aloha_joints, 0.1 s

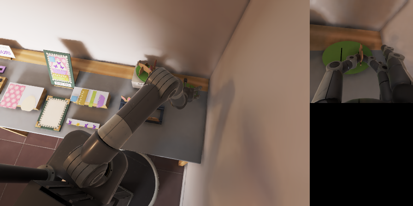R joints 17 73 -1 93 -9 -33 86, 738 -178 63, 67 -7 -74, 16 -96 23, 0, tips 0 -12 174, 30 67 187, 0 7 177, -30 67 187. Torso joints 956. Base. Camera 114 -244 1308, 33 17 -93, 46 -89 0
[0.295, 1.269, -0.019, 1.619, -0.164, -0.570, 1.502, 0.00, 0.000, -0.012, 0.174, 0.030, 0.067, 0.187, 0.000, 0.007, 0.177, -0.030, 0.067, 0.187, 0.956, 0.000, 0.000, 0.000]

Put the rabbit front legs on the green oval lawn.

[0.289, 1.272, -0.020, 1.617, -0.157, -0.570, 1.501, 0.00, 0.000, 0.009, 0.163, 0.030, 0.067, 0.187, 0.000, -0.027, 0.156, -0.030, 0.067, 0.187, 0.956, 0.000, 0.000, 0.000]
